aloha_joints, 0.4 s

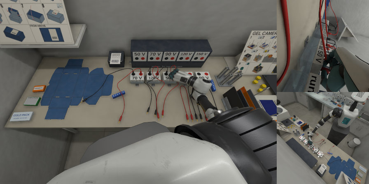R joints -3 36 55 -35 51 -11, 466 -446 65, 92 -16 -35, 22 96 15, 0, tips 14 37 105, 19 56 108, 6 45 62, -10 44 55, -22 42 51. Torso joints 429. Base. Head -20 60. Camera 51 -27 714, 47 -17 -87, -34 -94 0
[-0.056, 0.631, 0.963, -0.617, 0.885, -0.197, 0.00, 0.014, 0.037, 0.105, 0.019, 0.056, 0.108, 0.006, 0.045, 0.062, -0.010, 0.044, 0.055, -0.022, 0.042, 0.051, 0.429, 0.000, 0.000, 0.000, -0.350, 1.051]

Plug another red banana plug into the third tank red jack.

[-0.090, 0.649, 1.037, -0.670, 0.803, -0.184, 0.00, 0.014, 0.038, 0.105, 0.019, 0.055, 0.108, 0.006, 0.045, 0.063, -0.010, 0.044, 0.055, -0.022, 0.042, 0.050, 0.428, 0.000, 0.000, 0.000, -0.350, 1.051]
